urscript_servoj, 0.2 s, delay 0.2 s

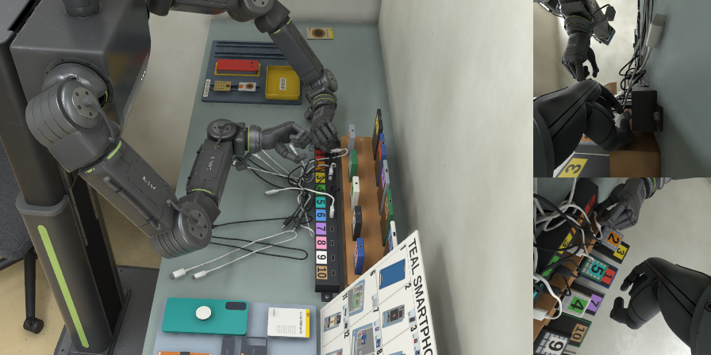R joints 35 9 -87 98 -54 -81 12, 484 55 140, 85 -51 -14, 53 83 17, 5, tips 15 27 91, 15 52 92, 5 36 62, -9 34 55, -18 33 50. L joints 70 39 -129 57 -149 -67 168, 539 175 41, 57 -64 -51, 50 77 -40, 4, tips 15 -28 90, 15 -51 91, 6 -36 58, -8 -34 52, -18 -33 47. Torso joints 791. Base. Camera 492 -991 1109, -7 70 -71, 99 11 0
servoj([0.6065, 0.1583, -1.5105, 1.7082, -0.9508, -1.4170, 0.2073]) # right
rq_move(239) # right
set_thumb([0.015, 0.027, 0.091]) # right
set_index([0.015, 0.052, 0.092]) # right
set_middle([0.005, 0.036, 0.062]) # right
set_ring([-0.009, 0.034, 0.055]) # right
set_little([-0.018, 0.033, 0.050]) # right
servoj([1.2182, 0.6729, -2.2468, 0.9872, -2.6022, -1.1716, 2.9276]) # left
rq_move(243) # left
set_thumb([0.015, -0.028, 0.090]) # left
set_index([0.015, -0.051, 0.091]) # left
set_middle([0.006, -0.036, 0.058]) # left
set_ring([-0.008, -0.034, 0.052]) # left
set_little([-0.018, -0.033, 0.047]) # left
set_torso([0.791])
set_base([0.000, 0.000, 0.0000])

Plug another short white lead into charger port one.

rq_move(240) # right
set_thumb([0.015, 0.027, 0.090]) # right
set_little([-0.018, 0.033, 0.051]) # right
servoj([1.2123, 0.7894, -2.1941, 1.2145, -2.5040, -0.9628, 2.8059]) # left
rq_move(253) # left
set_thumb([0.015, -0.030, 0.090]) # left
set_index([0.015, -0.048, 0.090]) # left
set_middle([0.006, -0.036, 0.057]) # left
set_ring([-0.008, -0.035, 0.050]) # left
set_little([-0.018, -0.034, 0.046]) # left
set_base([0.000, 0.000, 0.0001])
